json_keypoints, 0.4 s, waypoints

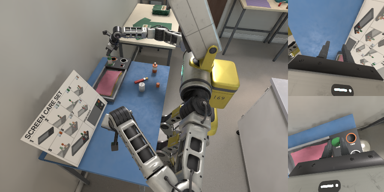R 649 -339 132, 47 -3 -88, -7 -100 0, 24. L 362 297 209, 29 -20 -93, 95 0 30, 40. Base. Camera 168 583 839, 14 -62 -77, -98 -22 0
{"right": {"points": [592.5, -335.4, 237.4, 650.7, -317.4, 131.7, 647.4, -361.2, 131.5]}, "left": {"points": [326.4, 321.3, 320.8, 390.2, 296.8, 217.8, 333.2, 297.0, 199.8]}, "base": [0.0, 0.0, 0.000]}

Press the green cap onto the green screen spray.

{"right": {"points": [592.6, -335.4, 226.7, 649.9, -329.3, 120.9, 648.4, -349.2, 120.8]}}
